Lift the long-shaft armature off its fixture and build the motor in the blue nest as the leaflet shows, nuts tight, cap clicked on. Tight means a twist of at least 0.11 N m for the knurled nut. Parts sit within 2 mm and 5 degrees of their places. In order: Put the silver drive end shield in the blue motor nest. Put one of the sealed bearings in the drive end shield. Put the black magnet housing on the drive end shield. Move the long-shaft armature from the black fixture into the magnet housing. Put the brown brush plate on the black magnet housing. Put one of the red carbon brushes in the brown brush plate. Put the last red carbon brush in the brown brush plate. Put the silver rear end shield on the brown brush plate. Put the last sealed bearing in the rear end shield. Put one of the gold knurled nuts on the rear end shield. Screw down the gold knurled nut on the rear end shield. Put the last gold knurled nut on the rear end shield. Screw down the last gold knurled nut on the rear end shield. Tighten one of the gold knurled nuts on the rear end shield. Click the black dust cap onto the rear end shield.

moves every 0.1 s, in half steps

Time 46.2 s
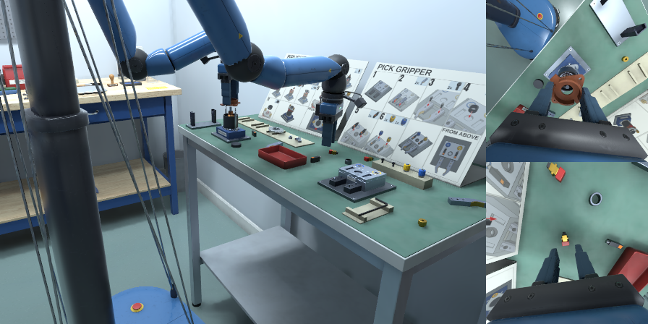C521 R569589523500600500453500411032e502523480 L490565564501600500539500592052e417531543

hold
hold
hold
L498502499500498500500
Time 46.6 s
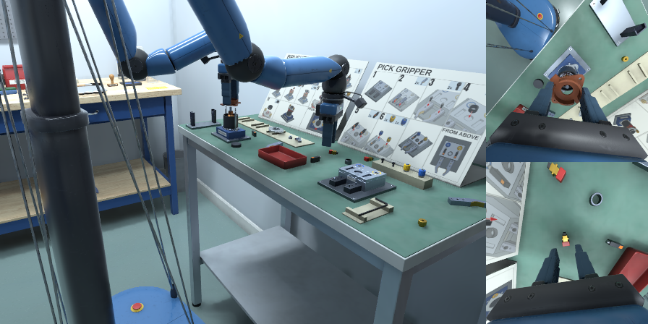C521 R569589523500600500453500411032e502523480 L490565564501600500539500592052e417531543

L500506500499496502500
L500508500499496502500
L500508500
L500508500
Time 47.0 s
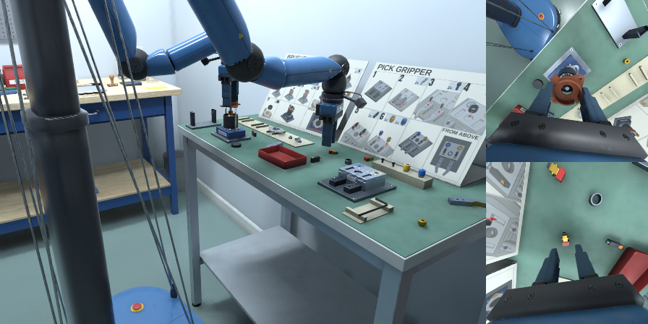C521 R569589523500600500453500411032e502523480 L490567564500600500537500593052e417531543

L500508500
hold
hold
hold
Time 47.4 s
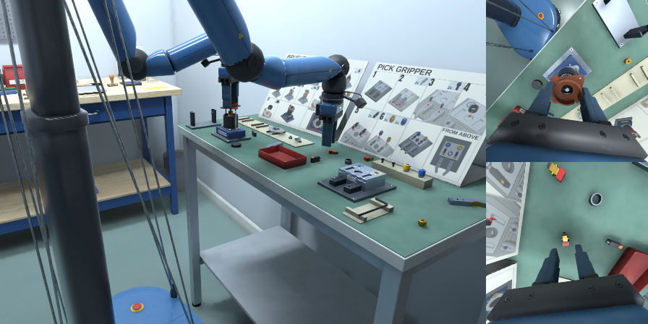C521 R569589523500600500453500411032e502523480 L490568564500600500537500593052e416531543

R500514500500504500500 L500510500
R502528501500506500500 L498522499
R502530501 L498526499
R500524500501502498500 L500524500
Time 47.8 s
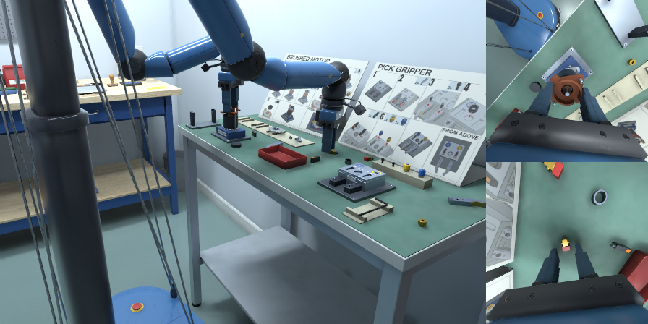C521 R569595523500600500451500413032e503522481 L490573564500600500537500593052e415532543

R498512499 L500518500
R498504499500500500475 L498510499500500500515
L498502499500500500510
L500500500
